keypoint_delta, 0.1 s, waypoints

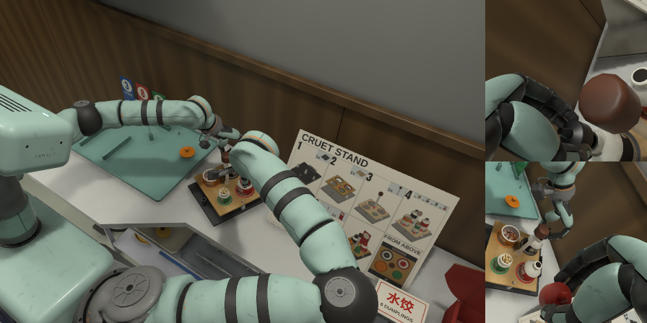R 7 672 565, 0 100 0, -2 0 100, 23, tips 13 21 104, 18 56 105, 3 57 104. L -33 833 800, -1 100 -2, -93 -1 -36, 23, tips 12 -20 104, 18 -55 105, 4 -56 106. Base. Camera 1765, 0 74 68, 100 0 0

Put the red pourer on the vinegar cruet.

R499500500501500515502500487t501508498i500495499m500498499 L499500500514500506488500496t501490498i500506498m500502499 B500500500
